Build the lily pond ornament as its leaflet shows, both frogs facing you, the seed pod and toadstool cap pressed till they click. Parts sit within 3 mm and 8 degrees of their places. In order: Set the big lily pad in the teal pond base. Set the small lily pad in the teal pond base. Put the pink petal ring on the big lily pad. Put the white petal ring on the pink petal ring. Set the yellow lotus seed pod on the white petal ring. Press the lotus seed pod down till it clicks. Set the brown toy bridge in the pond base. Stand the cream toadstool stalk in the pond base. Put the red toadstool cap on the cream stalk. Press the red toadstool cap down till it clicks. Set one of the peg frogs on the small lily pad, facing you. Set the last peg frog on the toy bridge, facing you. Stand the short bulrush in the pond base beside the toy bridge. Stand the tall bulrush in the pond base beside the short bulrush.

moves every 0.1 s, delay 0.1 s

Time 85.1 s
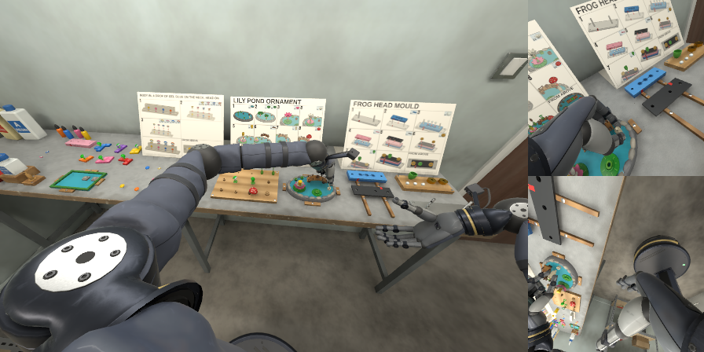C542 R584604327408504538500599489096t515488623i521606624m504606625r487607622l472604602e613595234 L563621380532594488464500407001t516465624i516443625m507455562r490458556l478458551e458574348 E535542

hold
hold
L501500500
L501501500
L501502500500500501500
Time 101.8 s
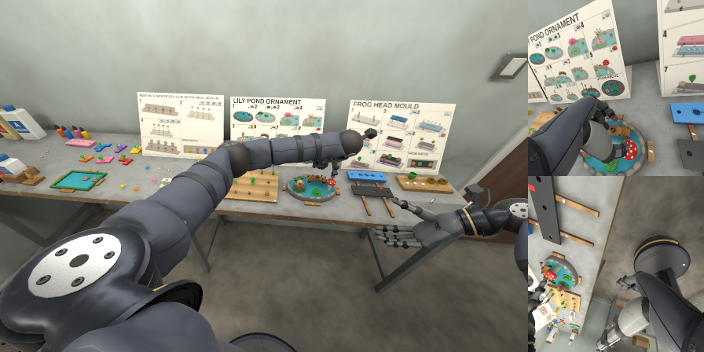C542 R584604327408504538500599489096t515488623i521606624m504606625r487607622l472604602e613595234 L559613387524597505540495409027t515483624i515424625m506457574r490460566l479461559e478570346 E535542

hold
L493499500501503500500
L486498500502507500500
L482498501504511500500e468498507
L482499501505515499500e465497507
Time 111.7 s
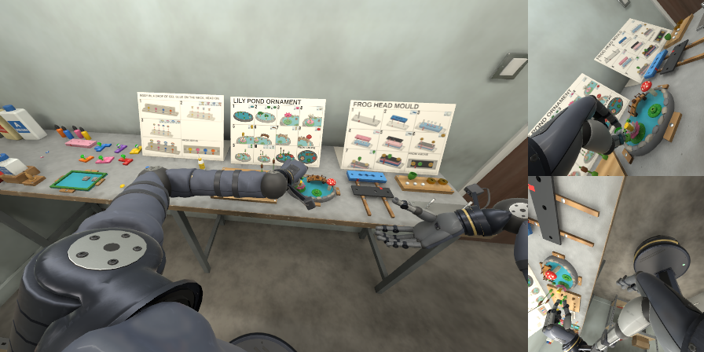C542 R584604327408504538500599489096t515488623i521606624m504606625r487607622l472604602e613595234 L530615375509588547446544428002t516466625i516443626m506456569r490459561l478460555e434589340 E535542

L521501498501481501500e551513504
L522501499500481500500
L522500499500481500500
L521501500500482500500
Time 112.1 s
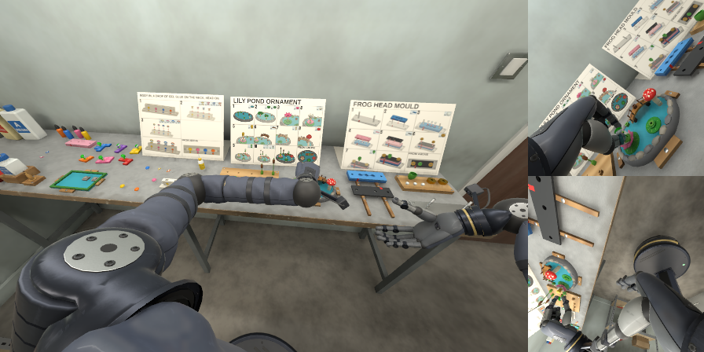C542 R584604327408504538500599489096t515488623i521606624m504606625r487607622l472604602e613595234 L539615374496588548469544416002t516466625i516443626m506456569r490459561l478460555e456594341 E535542

L521501500501483500500
L520502501501487500500
L518503501500492500500
L513505502500496500500
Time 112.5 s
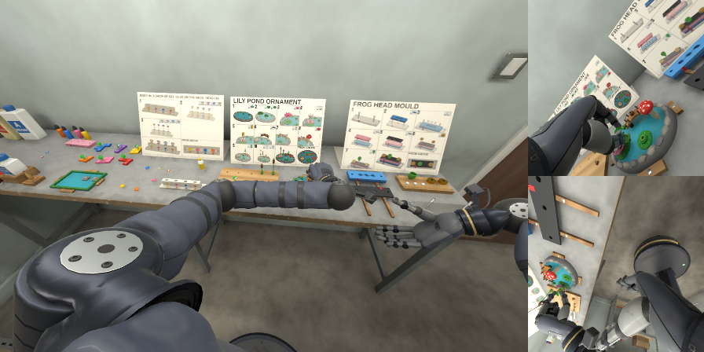C542 R584604327408504538500599489096t515488623i521606624m504606625r487607622l472604602e613595234 L548616374485588546488545411002t516466625i516443626m506456569r490459561l478460555e473596338 E535542

L506507501
L501506500
L500503500
hold
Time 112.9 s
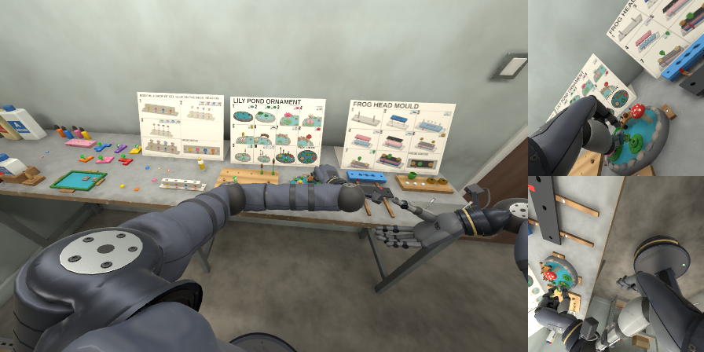C542 R584604327408504538500599489096t515488623i521606624m504606625r487607622l472604602e613595234 L550618375484588546490545411002t516466625i516443626m506456569r490459561l478460555e475596337 E535542

hold
hold
L499501500503499499500
L499503500505497499500
L500503499506497499500
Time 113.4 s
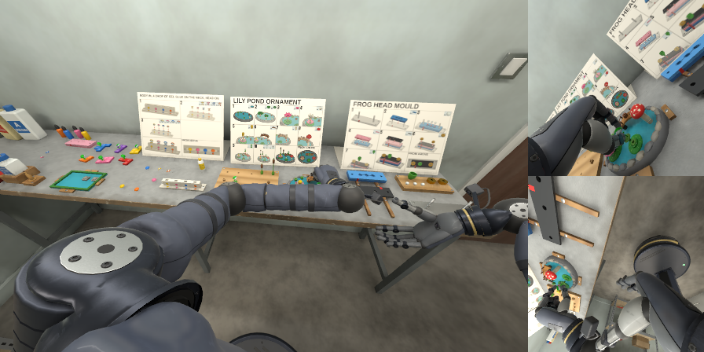C542 R584604327408504538500599489096t515488623i521606624m504606625r487607622l472604602e613595234 L550619375484586548491547412002t516466625i516443626m506456569r490459561l478460555e475597336 E535542

L501502499505497499500
L500502499503498500500
L500501500
hold
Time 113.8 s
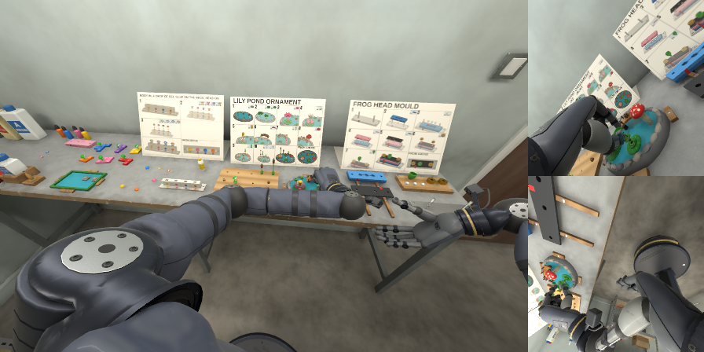C542 R584604327408504538500599489096t515488623i521606624m504606625r487607622l472604602e613595234 L550620375483583552495552415002t516466625i516443626m506456569r490459561l478460555e476598335 E535542

hold
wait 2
L500500500500500501500
hold
L500501500500500501500
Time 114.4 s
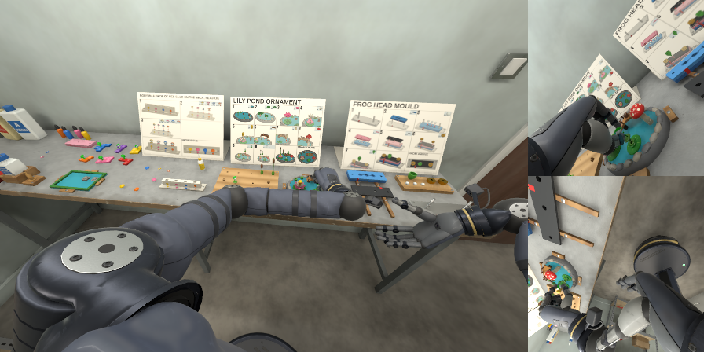C542 R584604327408504538500599489096t515488623i521606624m504606625r487607622l472604602e613595234 L550620375482583552494552415002t516466625i516443626m506456569r490459561l478460555e477598335 E535542

L500503500
L500505500e500499501
L499507500
L499506500
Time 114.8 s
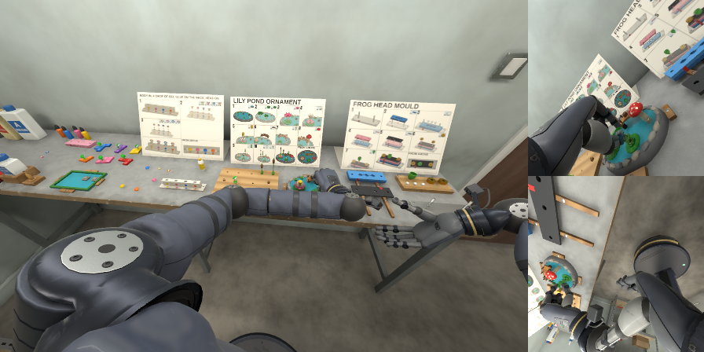C542 R584604327408504538500599489096t515488623i521606624m504606625r487607622l472604602e613595234 L550621375482583553494552415002t516466625i516443626m506456569r490459561l478460555e477598335 E535542

L500504500
hold
hold
hold
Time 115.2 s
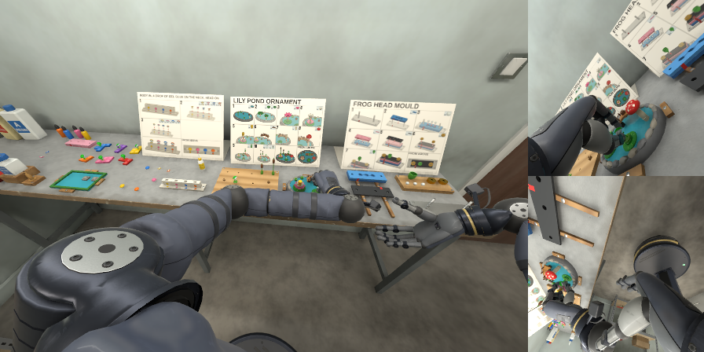C542 R584604327408504538500599489096t515488623i521606624m504606625r487607622l472604602e613595234 L550623375482583552494552415002t516466625i516443626m506456569r490459561l478460555e476598335 E535542

hold
Lt500497499i500503499
Lt500499500i500501500
Lt500502500i500498500
Lt500503500i500497500
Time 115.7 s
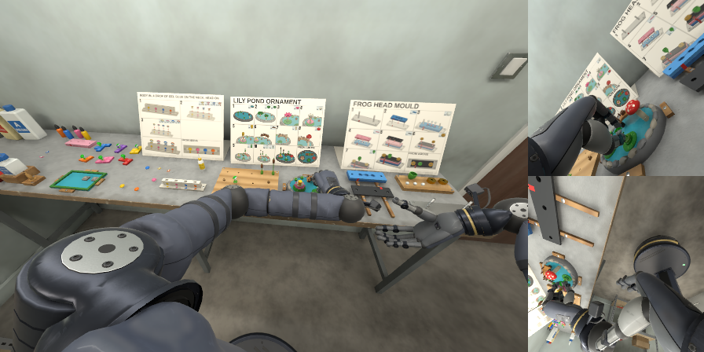C542 R584604327408504538500599489096t515488623i521606624m504606625r487607622l472604602e613595234 L550623375482583552494552415003t516467625i516442626m506456569r490459561l478460555e477598335 E535542

Lt500504500i500496500
Lt500507500i499491500m500500501r500500501l500500501
Lt500506500i499490500m500500502r500500502l500501502
Li499493499m500500502l501501503
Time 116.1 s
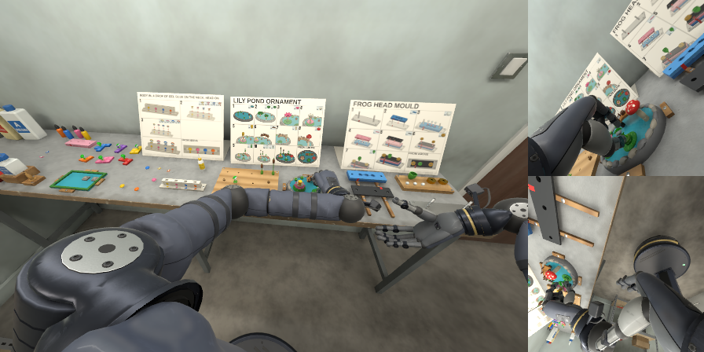C542 R584604327408504538500599489096t515488623i521606624m504606625r487607622l472604602e613595234 L550622375482583552494552415012t515473625i516436626m506456569r490459561l478460555e477598335 E535542

Lm500500502r500500502l501501503
Lm500500502r500500502
Lm500500502r500500502l500500502
Lm500500502r500500502
Li500501500m500500502
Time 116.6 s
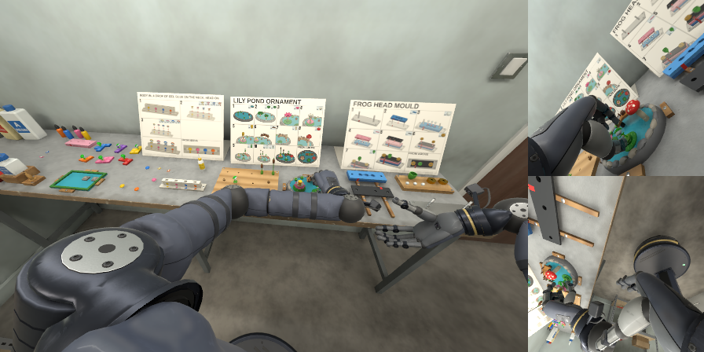C542 R584604327408504538500599489096t515488623i521606624m504606625r487607622l472604602e613595234 L550622375482583552494552415017t515476625i515430625m506457573r490459565l479461560e476598335 E535542

hold
L500497499
L500490499
L492485499501498499500
L479482499501494497500
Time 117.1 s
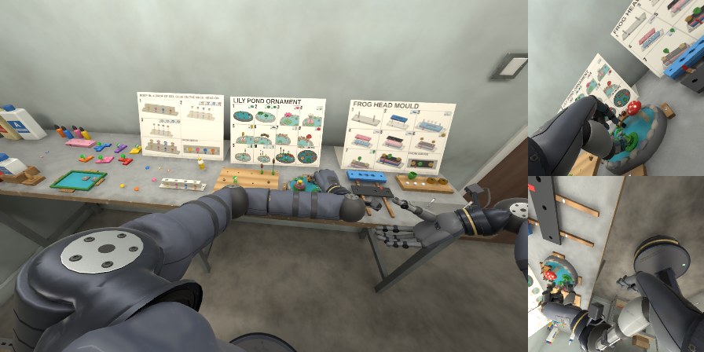C542 R584604327408504538500599489096t515488623i521606624m504606625r487607622l472604602e613595234 L550620375482583553494552415017t515476625i515431625m506457574r490459566l479461560e476597336 E535542

L469485499501491495500
L466490499502489494500e480511497
L465495500502488493500e483533480
L460497502502486492500e484546467
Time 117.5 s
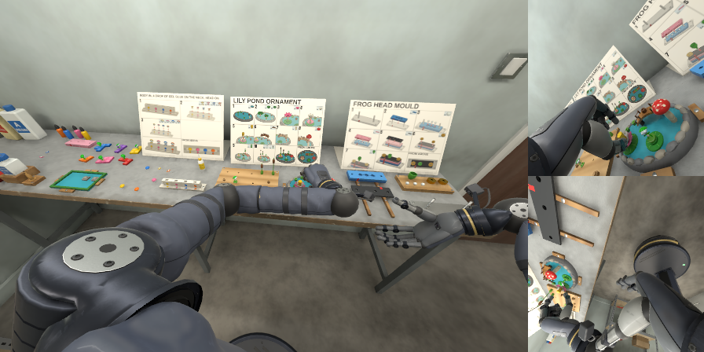C542 R584604327408504538500599489096t515488623i521606624m504606625r487607622l472604602e613595234 L537614374482583552510554417017t515476625i515431625m506457574r490459566l479461560e468604333 E535542

L453499504502484492500e483543465
L450499506503483492500e483532470
L451499508503483492500e484525474
L452499509503483492500e488522473
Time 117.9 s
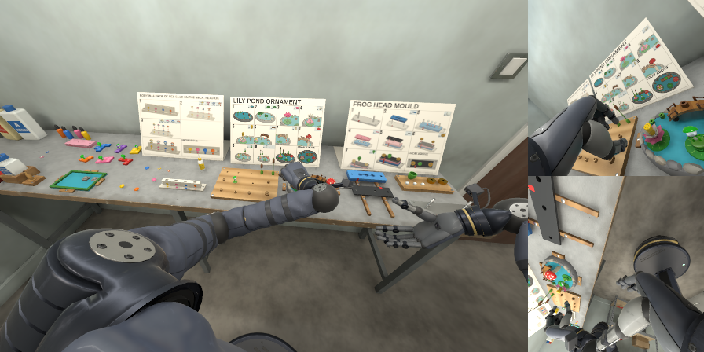C542 R584604327408504538500599489096t515488623i521606624m504606625r487607622l472604602e613595234 L517614376481585550536553423017t515476625i515431625m506457574r490459566l479461560e461618320 E535542

L453500510503483491500e493521471
L453501511503483491500e498520470
L453501512503483492500e503518471
L453502514503483492500e508514474
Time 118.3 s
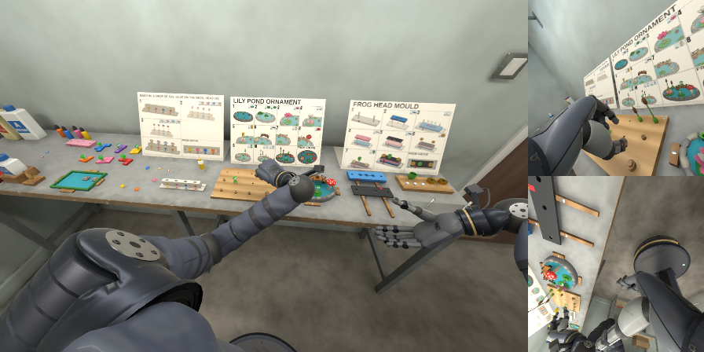C542 R584604327408504538500599489096t515488623i521606624m504606625r487607622l472604602e613595234 L496614381481585548560549437017t515476625i515431625m506457574r490459566l479461560e459627308 E535542

L453503516503483491500e504508483
L456505516503484492500e497503495
L459506517503485493500
L468508515502490495500
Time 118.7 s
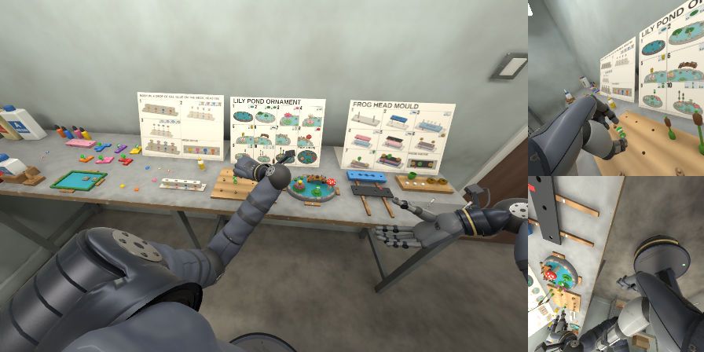C542 R584604327408504538500599489096t515488623i521606624m504606625r487607622l472604602e613595234 L477615387480586547579542456017t515476625i515431625m506457574r490459566l479461560e459629304 E535542

L478511511501495497500
L489512506
L496510502
L499506500
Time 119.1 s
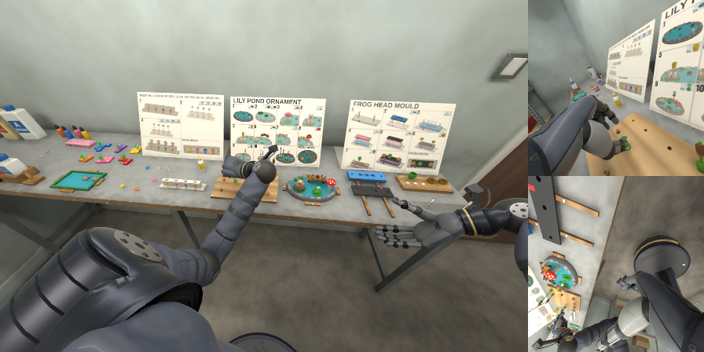C542 R584604327408504538500599489096t515488623i521606624m504606625r487607622l472604602e613595234 L468620391480586546584539462017t515476625i515431625m506457574r490459566l479461560e457629303 E535542

hold
hold
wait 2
L501506500
L500512500
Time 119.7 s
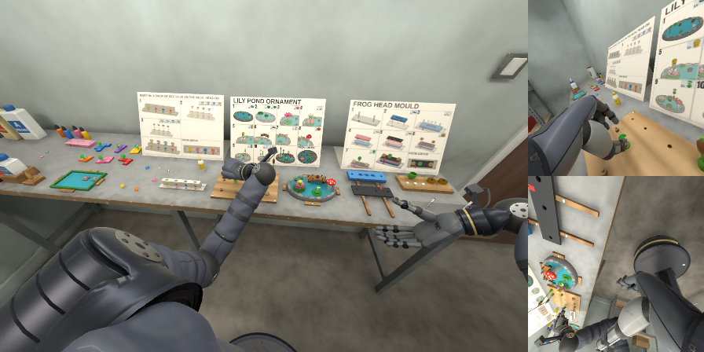C542 R584604327408504538500599489096t515488623i521606624m504606625r487607622l472604602e613595234 L468621391480586547584540462017t515476625i515431625m506457574r490459566l479461560e456630302 E535542

L500514500
L499512500
L500507500
hold
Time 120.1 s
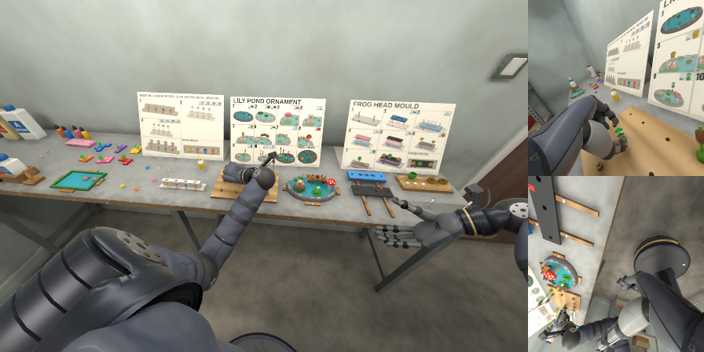C542 R584604327408504538500599489096t515488623i521606624m504606625r487607622l472604602e613595234 L468626391480586546584540462017t515476625i515431625m506457574r490459566l479461560e456631300 E535542

hold
hold
Lt500494500i500505500
hold
Lt500494500i500505500
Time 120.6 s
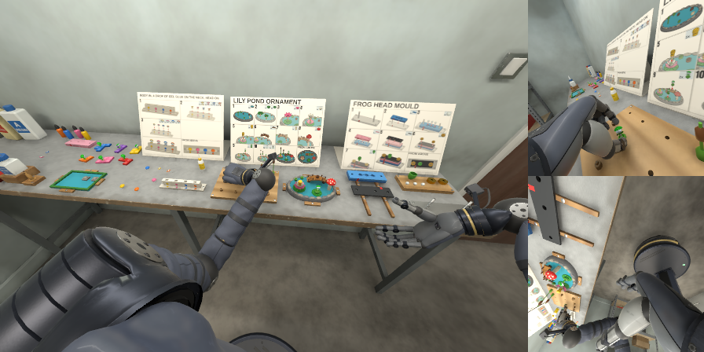C542 R584604327408504538500599489096t515488623i521606624m504606625r487607622l472604602e613595234 L468626391480586546584540462011t515472625i515435625m506457574r490459566l479461560e456631300 E535542

Lt499495500i500505500
Lt499495500i500505500
Lt500495500i501505500
Lt500494500i500506500
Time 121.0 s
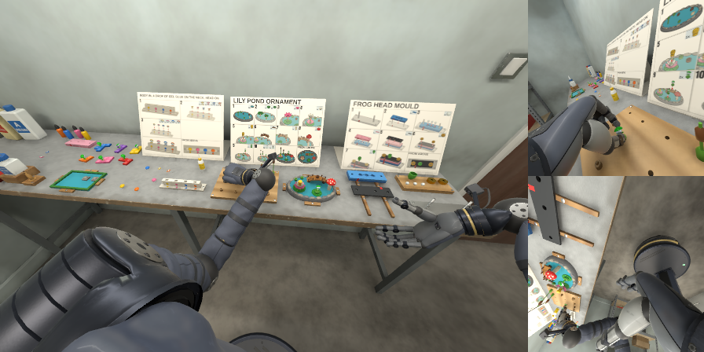C542 R584604327408504538500599489096t515488623i521606624m504606625r487607622l472604602e613595234 L468626391480586547584540462003t515466625i515439626m506457574r490459566l479461560e456631300 E535542

Lt500498499i500502499
Lt501495498i501506498m500500498r500500499l500500498
Lm500500497r500500497
L500497500t501493498i501507498m500500497l501500497
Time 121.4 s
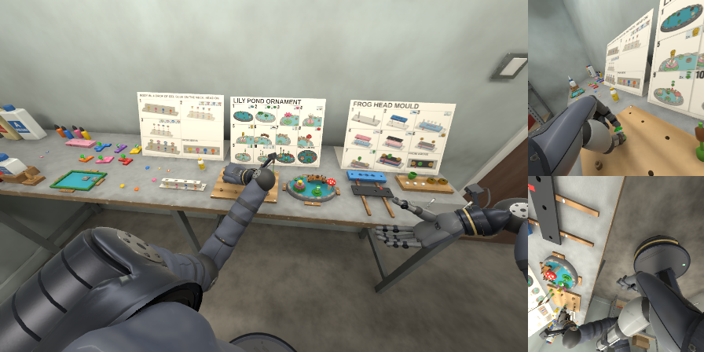C542 R584604327408504538500599489096t515488623i521606624m504606625r487607622l472604602e613595234 L468626391480586547584540462002t515465625i516440626m506456572r490459564l478461558e456630300 E535542

L500490500m500500497r500500497
L504483499500502500500
L511479499500506500500m500500498r500499498l500499498e500496508
L520479499501511500500
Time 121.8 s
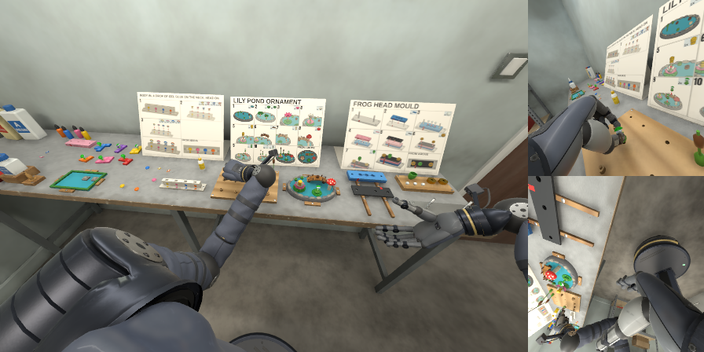C542 R584604327408504538500599489096t515488623i521606624m504606625r487607622l472604602e613595234 L470620391482586547582540459001t515465624i516441626m507456570r490459561l479461556e456629302 E535542

L529483499501515500500
L535487499501517500500
L537490499501518501500
L538493499501518501500
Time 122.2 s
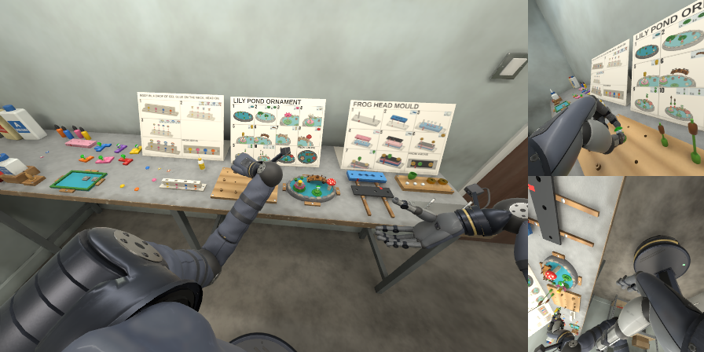C542 R584604327408504538500599489096t515488623i521606624m504606625r487607622l472604602e613595234 L485614391493585552569541441001t515465624i516441626m507456569r490459561l479460555e458629304 E535542

L538494499501518500500e502499503
L538495499500518500500e502498504
L538496499500518500500e503498504
L538497499501518500500e504498503
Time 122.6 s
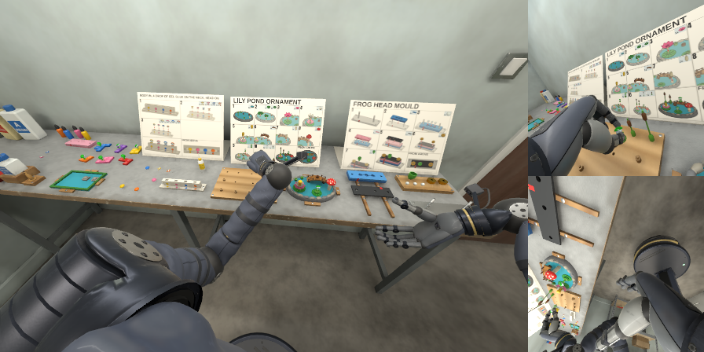C542 R584604327408504538500599489096t515488623i521606624m504606625r487607622l472604602e613595234 L502612391506585552551542425001t515465624i516441626m507456569r490459561l479460555e460628305 E535542

L538497499501518500500e503498504
L538497499501518500500e504497506
L538497500501517500500e504496507
L538498500501518500500
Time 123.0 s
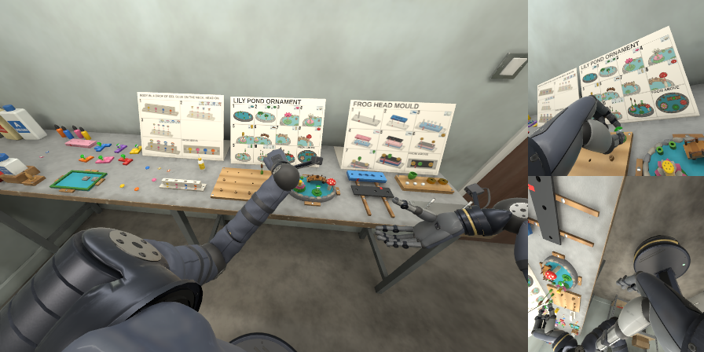C542 R584604327408504538500599489096t515488623i521606624m504606625r487607622l472604602e613595234 L519611390519585550530543415001t515465624i516441626m507456569r490459561l479460555e462627308 E535542

L538497500501518499500
L538498500501518499500
L538498500501518500500
L537498500501517500500
